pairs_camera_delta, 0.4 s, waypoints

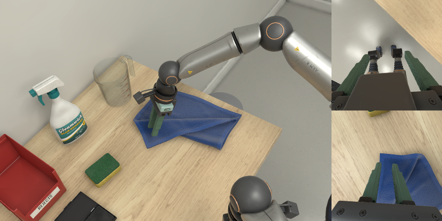R -40 57 1112, -23 70 68, -36 -71 61, 24. L 164 287 771, 9 63 77, -16 -76 63, 80. Camera 963, -9 -63 -77

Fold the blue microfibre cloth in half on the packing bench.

R: position x=-16 y=+36 z=+36 rotation rx=+0.0 ry=+0.0 rz=-0.1 | L: position x=+0 y=+0 z=+0
